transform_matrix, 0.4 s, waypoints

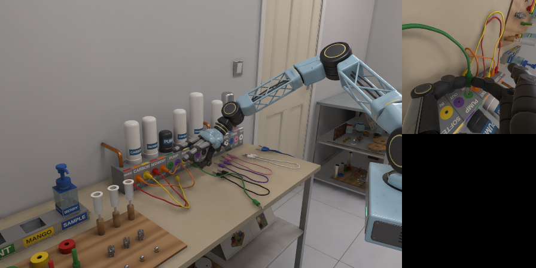R 810 -37 877, 36 63 -69, 18 67 72, 7, tips 0 -17 159, 30 93 177, 0 13 161, -30 107 171. Base. Camera 244 987 1415, 43 -84 -33, -89 -46 0
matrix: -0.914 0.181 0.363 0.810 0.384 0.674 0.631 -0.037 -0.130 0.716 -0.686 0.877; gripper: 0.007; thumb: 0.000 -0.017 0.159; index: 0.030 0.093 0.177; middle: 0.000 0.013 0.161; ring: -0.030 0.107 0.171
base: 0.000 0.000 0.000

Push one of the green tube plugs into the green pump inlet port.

matrix: -0.915 0.181 0.361 0.810 0.383 0.673 0.633 -0.038 -0.128 0.717 -0.685 0.879; gripper: 0.000; thumb: 0.000 -0.004 0.151; middle: 0.000 -0.008 0.148
